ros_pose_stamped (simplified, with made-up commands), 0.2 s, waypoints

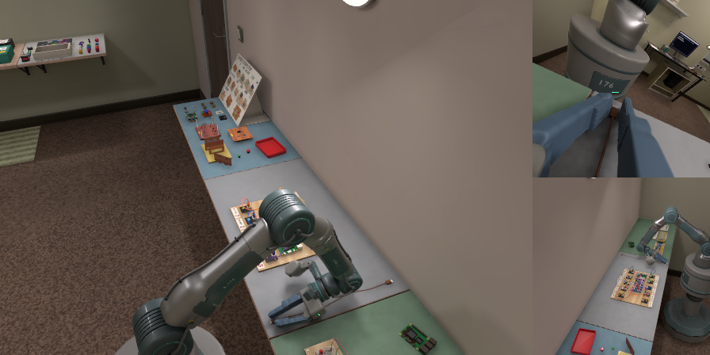R 345 -57 21, -82 41 -40, 36 91 20, 15. Base. Camera -148 -598 1063, 54 61 -58, 73 -68 -3
pose: {position: {x: 0.3452, y: -0.0573, z: 0.0215}, orientation: {x: -0.102, y: -0.829, z: -0.184, w: 0.518}}
gripper: {position: 0.0155}
base: {forward: 0.0000, left: 0.0000, turn_left: 0.000}

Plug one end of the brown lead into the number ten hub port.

pose: {position: {x: 0.3442, y: -0.0572, z: 0.0175}, orientation: {x: -0.103, y: -0.829, z: -0.184, w: 0.518}}
base: {forward: 0.0000, left: -0.0002, turn_left: 0.000}
